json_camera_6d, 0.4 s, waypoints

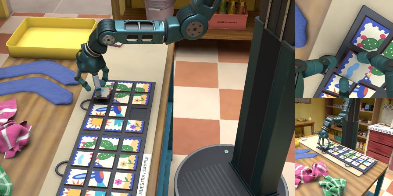R -183 -33 1333, 4 76 64, 99 8 -15, 45, tips 0 -23 150, 30 17 153, -30 17 153. Base. Camera 879, -3 -77 -64
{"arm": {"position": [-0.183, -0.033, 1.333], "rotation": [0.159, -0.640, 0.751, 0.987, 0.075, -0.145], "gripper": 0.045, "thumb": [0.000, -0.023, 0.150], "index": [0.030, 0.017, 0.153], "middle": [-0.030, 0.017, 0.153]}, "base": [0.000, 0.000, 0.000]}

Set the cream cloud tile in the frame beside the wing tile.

{"arm": {"position": [-0.185, -0.028, 1.332], "rotation": [0.123, -0.639, 0.759, 0.992, 0.058, -0.112], "gripper": 0.031, "thumb": [0.000, -0.023, 0.150], "index": [0.018, 0.010, 0.149], "middle": [-0.018, 0.010, 0.149]}, "base": [0.000, 0.000, 0.000]}
